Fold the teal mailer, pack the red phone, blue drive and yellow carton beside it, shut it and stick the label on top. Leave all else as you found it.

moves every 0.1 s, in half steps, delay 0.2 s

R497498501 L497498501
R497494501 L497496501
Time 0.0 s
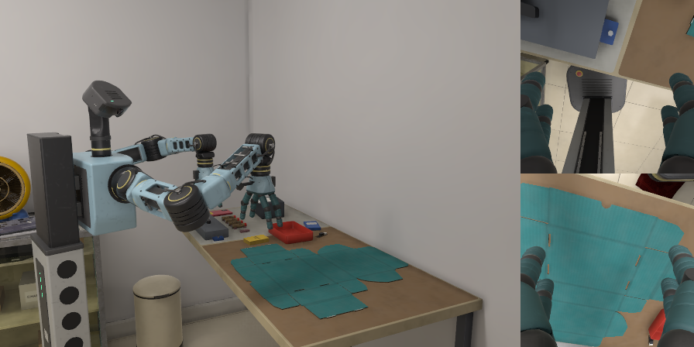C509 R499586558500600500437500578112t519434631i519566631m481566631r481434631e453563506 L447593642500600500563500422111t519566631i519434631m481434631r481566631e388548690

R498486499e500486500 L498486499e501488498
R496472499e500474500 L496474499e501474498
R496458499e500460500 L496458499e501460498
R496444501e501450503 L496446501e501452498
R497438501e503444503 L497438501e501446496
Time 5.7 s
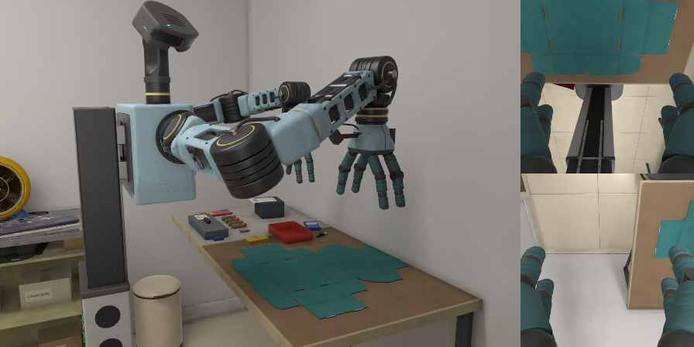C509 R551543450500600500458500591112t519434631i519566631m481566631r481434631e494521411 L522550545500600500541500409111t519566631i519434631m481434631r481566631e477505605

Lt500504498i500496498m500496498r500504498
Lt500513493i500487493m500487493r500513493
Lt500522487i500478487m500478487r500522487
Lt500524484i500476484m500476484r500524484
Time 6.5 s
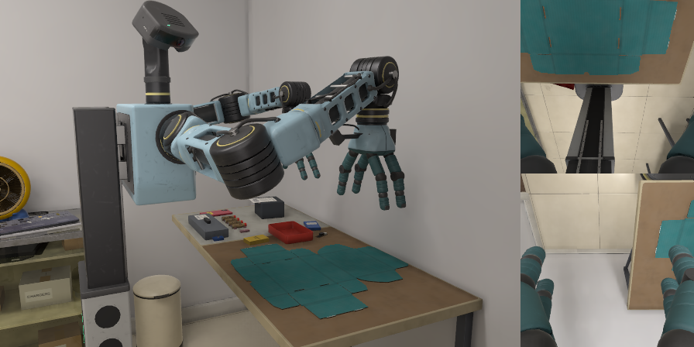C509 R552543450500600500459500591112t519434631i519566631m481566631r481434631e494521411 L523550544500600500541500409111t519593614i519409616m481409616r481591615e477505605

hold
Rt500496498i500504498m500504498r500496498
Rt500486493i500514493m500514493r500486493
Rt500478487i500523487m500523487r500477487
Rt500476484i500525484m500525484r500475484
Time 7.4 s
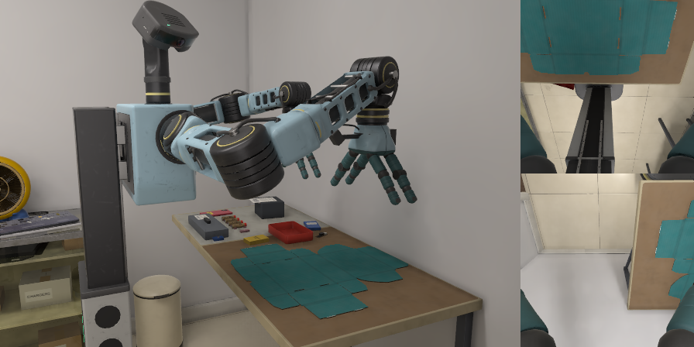C509 R552543450500600500459500591112t519407614i519592615m481592615r481408615e494521411 L523550544500600500541500409111t519594613i519405613m481405613r481593614e477505605

L496500505
L496512530504500501500
L494526561509500505500
L494542597516500508500
L492552622522500510500
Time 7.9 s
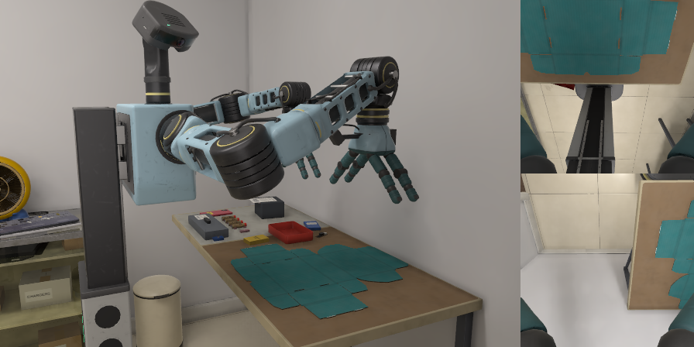C509 R552543449500600500459500591112t519405613i519594613m481594613r481406613e494521411 L523550545500600500541501409111t519594613i519405613m481405613r481593614e477506606

L491558637524500510500
L491562645526500511500
L490562647525500513500
L492564647525500513500
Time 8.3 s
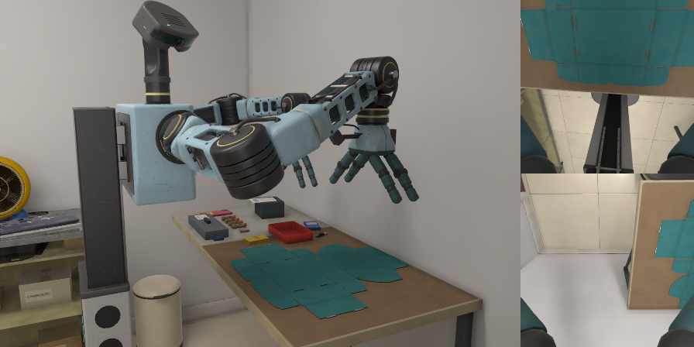C509 R552543450500600500459500591112t519405613i519594613m481594613r481406613e494521411 L522558563495599511541512410111t519594613i519405613m481405613r481593614e473508614

L492564647526500511500
L492564647526500511500
L492562647526500511500
L492562647526500511500
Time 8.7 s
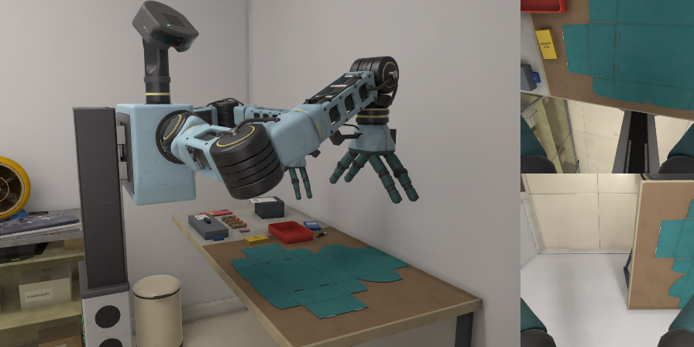C509 R552543450500600500459500591112t519405613i519594613m481594613r481406613e494521411 L522569587488596524540527412111t519594613i519405613m481405613r481593614e468511622

L492564647526502511500
L492564647526502511500
L492566647526502511500
L492570641526500511500
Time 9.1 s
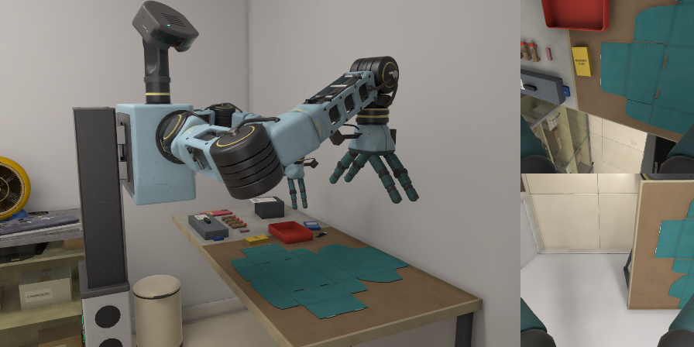C509 R552543450500600500459500591112t519405613i519594613m481594613r481406613e494521411 L521579612482591537537541417111t519594613i519405613m481405613r481593614e464515627

L493584620523500508500
L494598593519500506500
L498596556512502502500
L499582527
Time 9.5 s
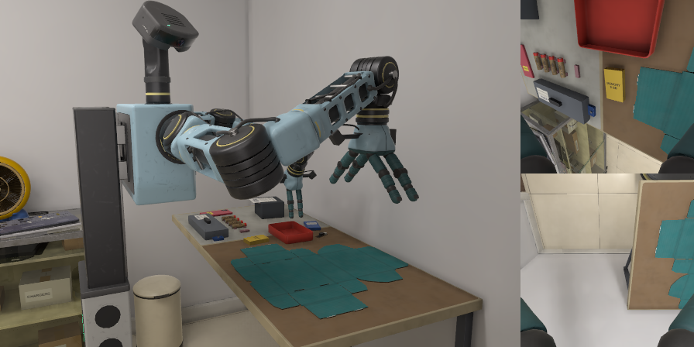C509 R551543450500600500459500591112t519405613i519594613m481594613r481406613e494521411 L521591635476584549534554423111t519594613i519405613m481405613r481593614e463520628

L499554508
hold
L498510499
hold
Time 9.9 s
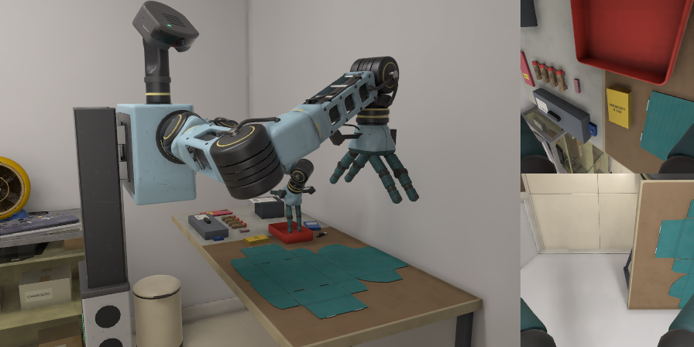C509 R552543450500600500459500591112t519405613i519594613m481594613r481406613e494521411 L521605642475581553533559426111t519594613i519405613m481405613r481593614e465528625

hold
hold
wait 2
L496498501
L495498502
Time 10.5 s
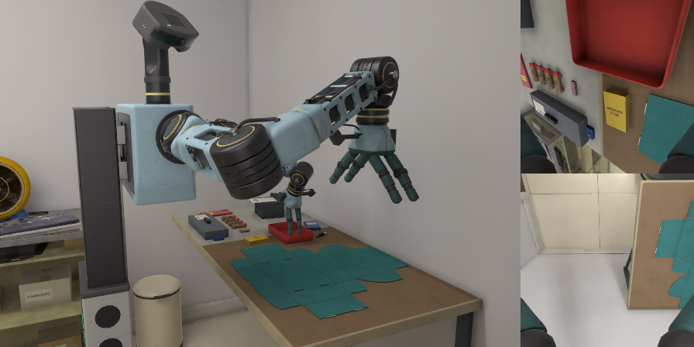C509 R552543450500600500459500591112t519405613i519594613m481594613r481406613e494521411 L521606642476581554533559426111t519594613i519405613m481405613r481593614e465529625

hold
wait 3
R498500499
R499506496502504501500
R499516489503510503500
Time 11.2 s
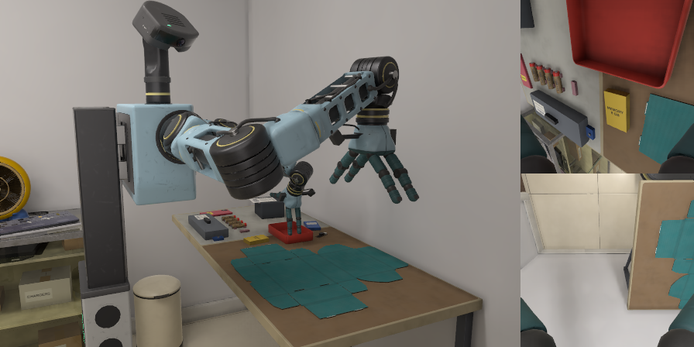C509 R552543450500600500459500591112t519405613i519594613m481594613r481406613e494521411 L521606642476581554533559426111t519594613i519405613m481405613r481593614e465529625

R501530484504516506500
R505544480506520508500e494526500
R506560477509524510500e492536499
R507576479511528512500e496552505
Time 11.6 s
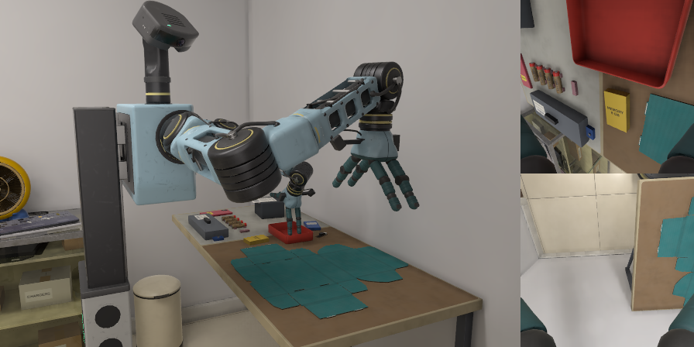C509 R552546448498600502464497593112t519405612i519594613m481594613r481406613e493522410 L521606642476581554533559426111t519594613i519405613m481405613r481593614e465529625

R507592486511530517500e497556508
R505608498513532519500e503568516
R504624514512530521500e507572522
R503634535511526523500e514578532
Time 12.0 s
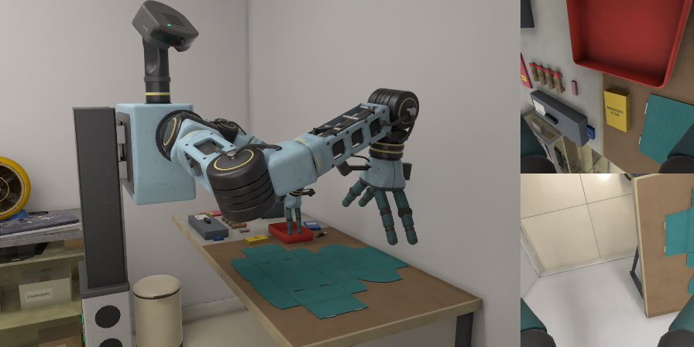C509 R554559444491599509480489597112t519405612i519594613m481594613r481406613e492530411 L521606642476581554533559426111t519594613i519405613m481405613r481593614e465528625

R503642560511522525500e525580544
R499644589508516526500e537580559
R499640616502508524500e546576571
R497630638497500522500e556566585
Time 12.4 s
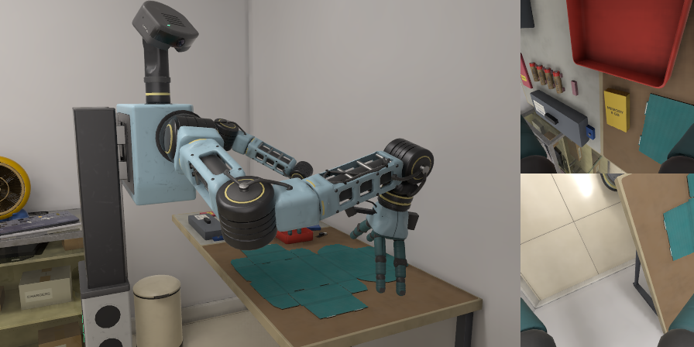C509 R554582450479596518497481598112t519405612i519594613m481594613r481406613e494542415 L521606642476581554533559426111t519594613i519405613m481405613r481593614e465529625

R496616655492492516500e564554596
R497598664486484510500e569540606
R497580664480478502500e572524611
R501560657473472493500e573506616
